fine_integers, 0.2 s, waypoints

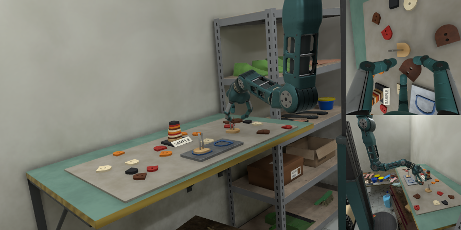R 503 -182 100, 44 -25 -86, -75 43 -50, 46, tips 0 -26 151, 29 17 152, -29 17 153. Base. Camera -428 905 409, 77 -61 -20, -64 -76 -11
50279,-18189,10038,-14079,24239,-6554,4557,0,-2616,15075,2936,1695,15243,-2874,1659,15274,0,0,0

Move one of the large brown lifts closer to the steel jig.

46694,-17302,6432,-14063,24269,-6523,3102,0,-2607,15041,2137,1196,14970,-2083,1165,15000,-2,0,-6
